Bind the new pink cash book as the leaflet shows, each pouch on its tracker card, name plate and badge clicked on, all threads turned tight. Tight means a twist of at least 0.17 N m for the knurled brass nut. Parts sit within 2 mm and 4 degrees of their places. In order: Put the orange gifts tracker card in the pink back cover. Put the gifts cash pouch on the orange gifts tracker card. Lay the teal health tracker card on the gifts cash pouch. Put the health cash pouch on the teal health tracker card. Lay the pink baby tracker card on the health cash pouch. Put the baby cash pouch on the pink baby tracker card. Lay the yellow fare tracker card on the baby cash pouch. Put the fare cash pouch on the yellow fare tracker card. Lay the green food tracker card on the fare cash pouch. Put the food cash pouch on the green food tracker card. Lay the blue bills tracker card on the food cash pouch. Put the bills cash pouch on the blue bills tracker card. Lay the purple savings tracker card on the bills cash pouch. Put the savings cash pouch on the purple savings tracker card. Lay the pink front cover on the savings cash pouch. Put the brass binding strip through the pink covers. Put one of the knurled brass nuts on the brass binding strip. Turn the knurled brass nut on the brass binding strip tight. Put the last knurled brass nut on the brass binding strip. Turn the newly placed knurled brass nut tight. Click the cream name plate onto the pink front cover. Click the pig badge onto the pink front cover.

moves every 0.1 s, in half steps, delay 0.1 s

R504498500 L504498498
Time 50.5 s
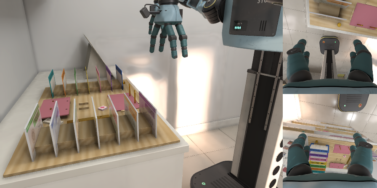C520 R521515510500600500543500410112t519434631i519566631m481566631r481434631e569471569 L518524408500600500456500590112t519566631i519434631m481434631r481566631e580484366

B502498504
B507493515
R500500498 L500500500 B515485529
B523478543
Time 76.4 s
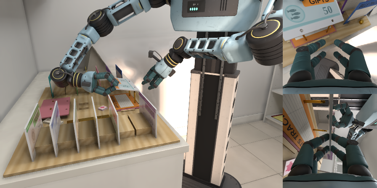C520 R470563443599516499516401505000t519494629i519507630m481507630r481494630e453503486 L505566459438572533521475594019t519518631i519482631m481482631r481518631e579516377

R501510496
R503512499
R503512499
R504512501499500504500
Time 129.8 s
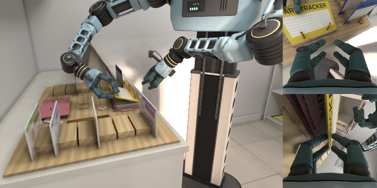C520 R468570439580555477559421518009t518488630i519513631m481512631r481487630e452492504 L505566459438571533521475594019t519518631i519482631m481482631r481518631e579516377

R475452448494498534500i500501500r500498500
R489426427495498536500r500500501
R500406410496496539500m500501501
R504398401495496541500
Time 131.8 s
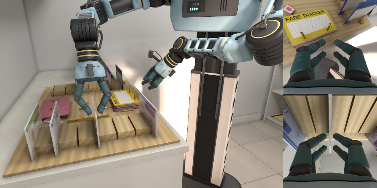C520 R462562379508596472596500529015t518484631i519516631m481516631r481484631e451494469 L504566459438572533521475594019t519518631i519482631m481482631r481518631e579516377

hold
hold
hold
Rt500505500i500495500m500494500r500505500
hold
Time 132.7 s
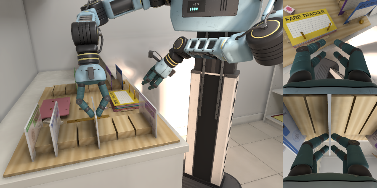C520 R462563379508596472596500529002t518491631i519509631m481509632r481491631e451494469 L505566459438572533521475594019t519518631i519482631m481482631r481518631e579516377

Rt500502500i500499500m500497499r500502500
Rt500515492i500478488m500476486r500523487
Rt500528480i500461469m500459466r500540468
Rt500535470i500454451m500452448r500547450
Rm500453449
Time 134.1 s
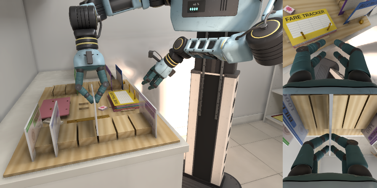C520 R463550380510596472596499529000t518494630i519507630m481506631r481494630e450490471 L505566459438571533521475594019t519518631i519482631m481482631r481518631e579516377

R507464567514500458500
R506488573515498454500
R508502576514498452500
R508510576514500452500
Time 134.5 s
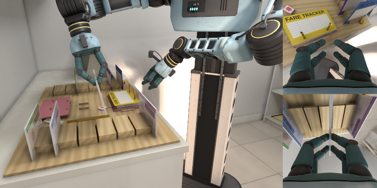C520 R464542390530593478593477528000t518494630i519507630m481506631r481494630e448488479 L504566459438572533521475594019t519518631i519482631m481482631r481518631e579516377

R508512576514500452500
R508514576514500452500
R508514576516500453500
R508514576516500453500
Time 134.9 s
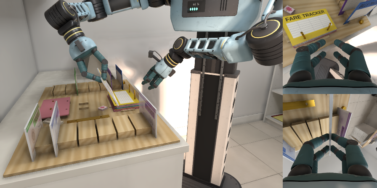C520 R465544403554583485583450525000t518494630i519507630m481506631r481494630e448489486 L505566459438572533521475594019t519518631i519482631m481482631r481518631e579516377

R510514574513498454500
R509514576513498454500
R509514576513498454500
R508514576515500454500
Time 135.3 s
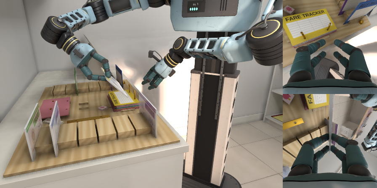C520 R467546416574566491566428520000t518494630i519507630m481506631r481494630e449491491 L504566459438572533521475594019t519518631i519482631m481482631r481518631e579516377

R508514574515500454500
R508516574515500454500t500532475m500454449
R510518574513500454500
R511528573513498456500
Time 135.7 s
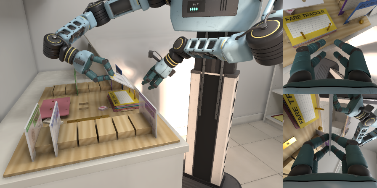C520 R468548430591542496542410512000t518494630i519507630m481506631r481494630e451495494 L505566459438572533521475594019t519518631i519482631m481482631r481518631e579516377

R511540566511498459500
R508554552510498468500
R507562537509500478500
R507558522505500487500
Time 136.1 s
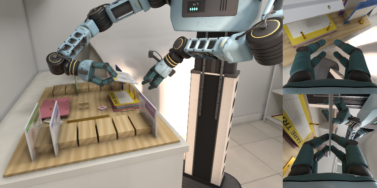C520 R469554439597522498522403507000t518494630i519507630m481506631r481493630e452500493 L505566459438572533521475594019t519518631i519482631m481482631r481518631e579516377

R505546510
R505528504
hold
hold
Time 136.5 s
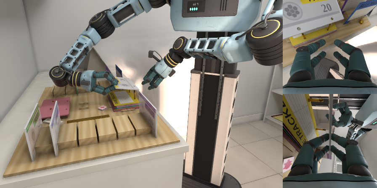C520 R470562442599516499516401505000t518494630i519507630m481506631r481493630e455506488 L504566459438572533521475594019t519518631i519482631m481482631r481518631e579516377

hold
hold
hold
R502502501
R500506500501500498500
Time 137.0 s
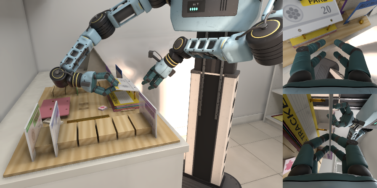C520 R470563442599517499517402505000t518494630i519507630m481506631r481493630e455506488 L504566459438572533521475594019t519518631i519482631m481482631r481518631e579516377

R500510500
R502512501
R502512501
R504512501
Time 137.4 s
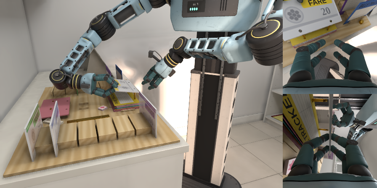C520 R469565442599515499516401505000t518494630i519507630m481506631r481493630e456508486 L504566459438572533521475594019t519518631i519482631m481482631r481518631e579516377

R504512501499500504500
R504512501496500509500
R504510501495500513500
R504510501495500518500
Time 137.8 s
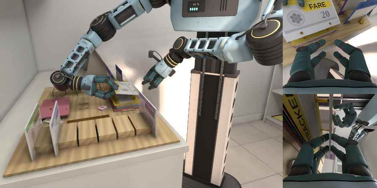C520 R469567442598519499519402506000t519494630i519507630m481506631r481493631e456508486 L505566459438572533521475594019t519518631i519482631m481482631r481518631e579516377

R504510501495500518500
R504508501496500516500
R503504499496500511500
hold
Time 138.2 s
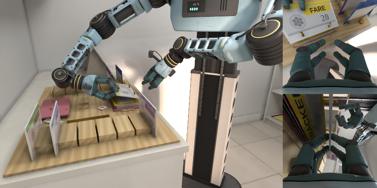C520 R470569442596526498527404508000t519494630i519507630m481506631r481493631e455506489 L505566459438571533521475594019t519518631i519482631m481482631r481518631e579516377

hold
hold
R502500501497500507500t500525483i500462467m500460464r500539466
R504500501495500518500t500509496i500484492m500483491r500516492e490474520
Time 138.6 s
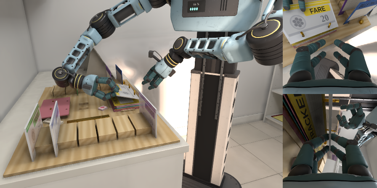C520 R470569442596528498528404509000t519494630i519507630m481506631r481493631e455505490 L505566459438571533521475594019t519518631i519482631m481482631r481518631e579516377

R504500501491500529500t500499500i500501500m500501500r500499500
R506498502489500539500t500497500i500503500m500503500r500497500
R502498501487500544500t500496500i500505500m500505500r500496500
R494496498487500544500t500493500i500507500m500509499r500494499
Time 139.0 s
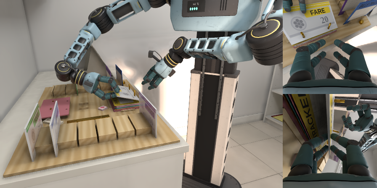C520 R470570442590543496543411513002t519491630i519510631m481508631r481490631e453500495 L504566459438572533521475594019t519518631i519482631m481482631r481518631e579516377

R476494495486500542500t500493500i500507500r500494499
R461488496488500538500t500496501i500504501m500505500r500496500
R451468511487500534500r500499500
R446442529487502529500
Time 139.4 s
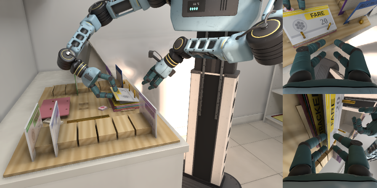C520 R464569442576565492565427520016t519484631i519516631m481516631r481484631e452491503 L504566459438571533521475594019t519518631i519482631m481482631r481518631e579516377

R443418549485502528500
R439402560485504528500
R436394566485502528500
R436394566485502528500
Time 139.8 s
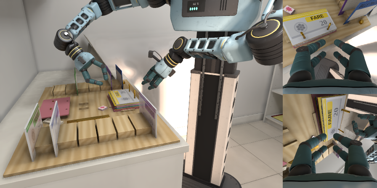C520 R453554451563576484577441524015t519485631i519516631m481516631r481485631e455476516 L505566459438571533521475594019t519518631i519482631m481482631r481518631e579516377

R431398568484502530500
R427408575483504534500e554432566
R420426581480504535500
R415448588479504539500
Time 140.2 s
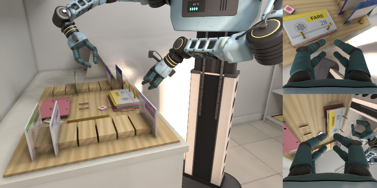C520 R442540461550584477586457527015t519485631i519516631m481516631r481485631e461466525 L505566459438571533521475594019t519518631i519482631m481482631r481518631e579516377

R412472591478504541500
R412494591478504541500
R419516583481504538500
R430534572483502532500
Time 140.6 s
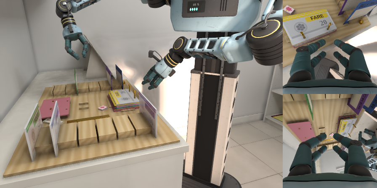C520 R427536475529589464594481529015t519485631i519516631m481516631r481485631e470459533 L505566459438571533521475594019t519518631i519482631m481482631r481518631e579516377

R447550555488502525500
R464558538493502519500
R481566523496502511500
R489568513497502507500
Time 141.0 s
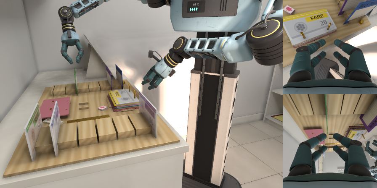C520 R417546484516589457596497529015t519485631i519516631m481516631r481485631e471461534 L504566459438572533521475594019t519518631i519482631m481482631r481518631e579516377

R495570507
R499570504
R502560501
R504548501
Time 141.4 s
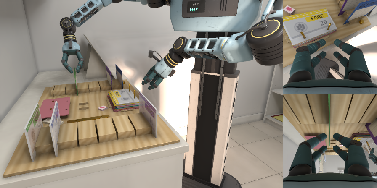C520 R416557485515589456596498529015t519485631i519516631m481516631r481485631e468464533 L505566459438572533521475594019t519518631i519482631m481482631r481518631e579516377

R504528500
hold
hold
hold
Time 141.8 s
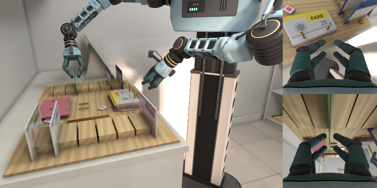C520 R416562485514589456596498529015t519485631i519516631m481516631r481485631e466466531 L505566459438571533521475594019t519518631i519482631m481482631r481518631e579516377

hold
Rt500506499i500494499m500495500r500504500
hold
Rt500505500i500494500m500495500r500504500
Rt500504500i500495500m500495500r500504500
Rt500504500i500496500m500495500r500504500
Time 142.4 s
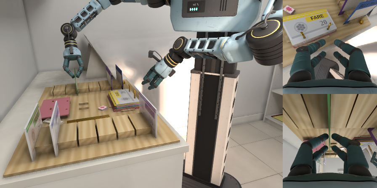C520 R416562485514589456596498529004t519490631i519510631m481511631r481488631e466466531 L504566459438572533521475594019t519518631i519482631m481482631r481518631e579516377

Rt500505500i500495500m500495500r500504500
Rt500502500i500498500m500495500r500504500
Rt500499500i500500499m500499500r500504500
Rt500508497i500489495m500489495r500509496
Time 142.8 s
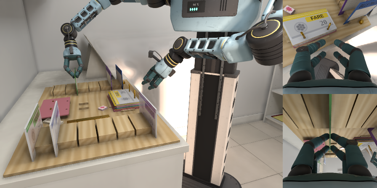C520 R416561485514589456596498529000t519492631i519508631m481508632r481492631e466466531 L505566459438572533521475594019t519518631i519482631m481482631r481518631e579516377

Rt500522487i500468479m500469479r500530480
Rt500533475i500455459m500456458r500543460
Rt500535471i500454451m500454451r500545453
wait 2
R502490501t500533473r500543454
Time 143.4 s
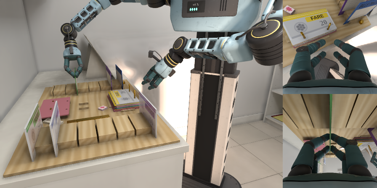C520 R416562485515589456596498529000t519495630i519506630m481506630r481495630e466466531 L504566459438572533521475594019t519518631i519482631m481482631r481518631e579516377

R502478501502500501500
R504456501e516490515
R504428501
R507400498501500498500
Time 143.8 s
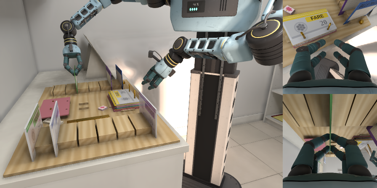C520 R416557485514589457596498529000t519495630i519506630m481505630r481495630e467465532 L504566459438572533521475594019t519518631i519482631m481482631r481518631e579516377

R511378494502500494500
R522374483503500486500
R536384469507500475500
R549408456509498465500
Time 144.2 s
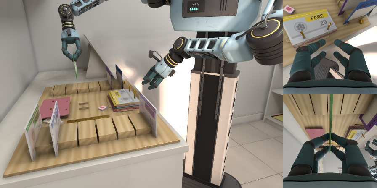C520 R418538484518589458596494528000t519495630i519506630m481505630r481495630e472460535 L505566459438571533521475594019t519518631i519482631m481482631r481518631e579516377

R558438449512498457500
R561468446513498454500
R564492445514500452500
R564508445511500453500
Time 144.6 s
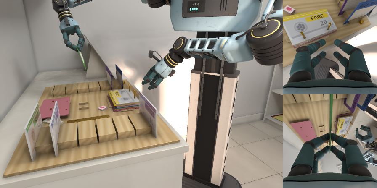C520 R427529475538585465591470527000t519495630i519506630m481505630r481495630e470458533 L504566459438572533521475594019t519518631i519482631m481482631r481518631e579516377

R564520445511500453500
R564528445513500454500
R564534445513500454500
R564536445513500454500
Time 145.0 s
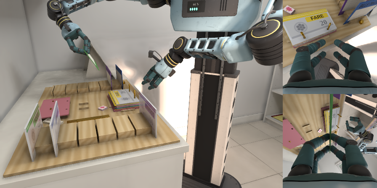C520 R439533465562573472578442523000t519495630i519506630m481505630r481495630e461465525 L505566459438572533521475594019t519518631i519482631m481482631r481518631e579516377

R566538446513500454500
R564538445513500456500
R566540446513500456500
R566538446513500456500
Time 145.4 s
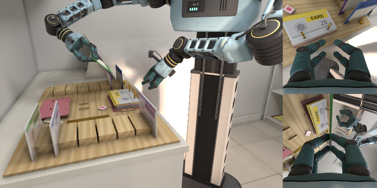C520 R449538457578558476562424519000t519495630i519506630m481505630r481495630e457472520 L504566459438572533521475594019t519518631i519482631m481482631r481518631e579516377

R566540446515500456500
R564540445515500456500
R564542445515500456500e486568435
R562548451512500457500
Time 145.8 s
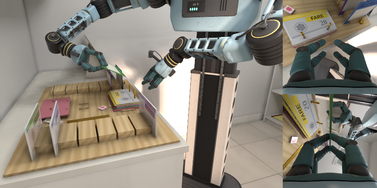C520 R459545448591538480540409512000t519495630i519506630m481505630r481495630e453484510 L505566459438572533521475594019t519518631i519482631m481482631r481518631e579516377

R555556457512502464500
R545564466509502471500
R533568476507502481500
R520562486504500489500
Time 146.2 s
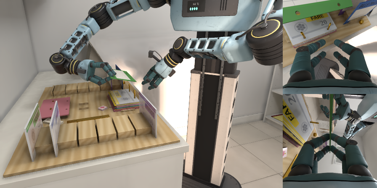C520 R468555440597518482519402506000t519495630i519506630m481505630r481495630e452498497 L505566459438572533521475594019t519518631i519482631m481482631r481518631e579516377

R511552494502500494500
R507536498
R506520500
hold
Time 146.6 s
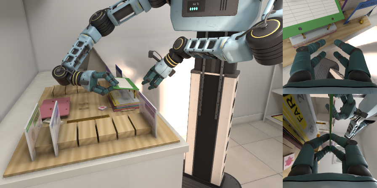C520 R469563439597515482516401505000t519495630i519506630m481505630r481495630e454504493 L504566459438572533521475594019t519518631i519482631m481482631r481518631e579516377

hold
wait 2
R502500501
R500504500498500499500
R501506498
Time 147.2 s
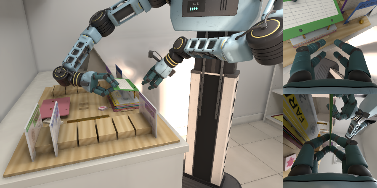C520 R469563439597515482517402505000t519495630i519506630m481505630r481495630e454504492 L504566459438572533521475594019t519518631i519482631m481482631r481518631e579516377

R501510498499500497500
R503510499
R504512501
R504510501499502504500
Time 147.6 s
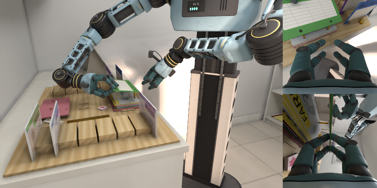C520 R469565439597514482515401506000t519495630i519506630m481505630r481495630e455506491 L504566459438572533521475594019t519518631i519482631m481482631r481518631e579516377

R506510502496500511500
R506508502493500519500
R506508502493500525500
R506506502493500525500
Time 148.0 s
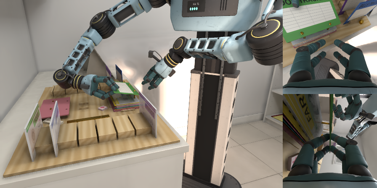C520 R469567439596520481521403508000t519495630i519506630m481505630r481495630e454504493 L504566459438572533521475594019t519518631i519482631m481482631r481518631e579516377

R506506502493500525500
R506502500495500519500t500532475m500455451r500544453
hold
R502500501
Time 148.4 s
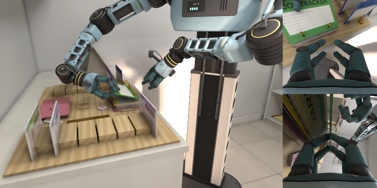C520 R470568439593530480533406511000t519495630i519506630m481505630r481495630e453501496 L505566459438571533521475594019t519518631i519482631m481482631r481518631e579516377

hold
hold
R502498501497500507500t500518489i500471480m500471479r500528480
R504498501495500518500t500500499i500499500m500499500r500499500
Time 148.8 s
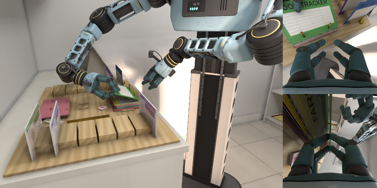C520 R470568439593532480535407511000t519495630i519506630m481505630r481495630e453500497 L505566459438571533521475594019t519518631i519482631m481482631r481518631e579516377

R504496501491500529500t500498500i500502500m500502500r500498500
R504496501490500537500t500496500i500504500m500504500r500497500
R489498496489500541500t500493500i500507500m500508500r500494500
R474498490489500539500t500492501i500508500m500508500r500493500
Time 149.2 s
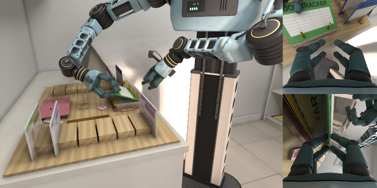C520 R470569439586546478549414515002t519492630i519510631m481508631r481490631e453496502 L504566459438572533521475594019t519518631i519482631m481482631r481518631e579516377

R460492482491500535500r500493500
R455484472492500531500i500503500r500497500
R452460456495498530500
R454438440499498532500i500499500
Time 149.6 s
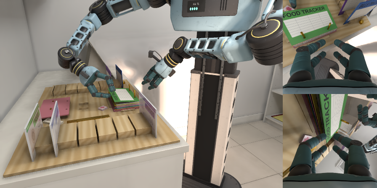C520 R463568436576561476565427519015t519485631i519516631m481515631r481484631e452491505 L504566459438572533521475594019t519518631i519482631m481482631r481518631e579516377

R452418424500496534500
R451412415502496539500
R446418405501496541500
R442434399502496546500
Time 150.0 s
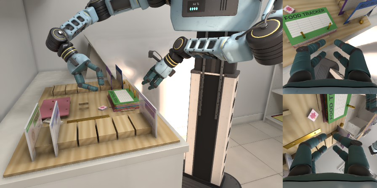C520 R453554422560577478580444521015t519484631i519515631m481516631r481484631e450487500 L505566459438571533521475594019t519518631i519482631m481482631r481518631e579516377

R438454393502496546500
R437472390501496548500e489498406
R438486388501496548500e494498397
R438494388500494549500
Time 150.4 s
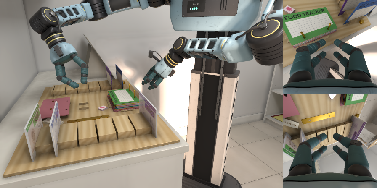C520 R442548404539590480591466523015t519484631i519515631m481516631r481484631e448488485 L504566459438572533521475594019t519518631i519482631m481482631r481518631e579516377

R439500389500494549500
R439502391500494549500
R439504391500496549500
R440506394501496548500
